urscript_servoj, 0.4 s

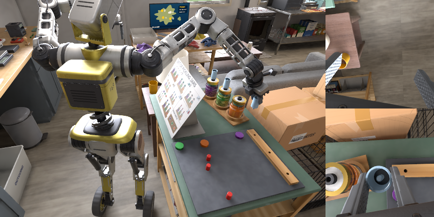R joints 125 39 98 97 95 51 -86, 144 -722 992, 23 -40 -89, -86 -50 1, 33. L joints 121 21 -104 79 -62 93 -125, 477 86 1156, 0 0 -100, 0 100 0, 110. Torso joints 444. Base. Camera -659 -343 1530, 78 8 -62, 11 -99 1
servoj([2.1864, 0.6847, 1.7129, 1.6875, 1.6653, 0.8902, -1.4937]) # right
rq_move(179) # right
servoj([2.1052, 0.3652, -1.8218, 1.3721, -1.0777, 1.6278, -2.1833]) # left
rq_move(0) # left
set_torso([0.444])
set_base([0.000, 0.000, 0.0000])

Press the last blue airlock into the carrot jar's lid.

servoj([2.1629, 0.4779, 1.8027, 1.7363, 1.6242, 0.9011, -1.4834]) # right
rq_move(255) # right
set_base([0.000, 0.000, 0.0002])
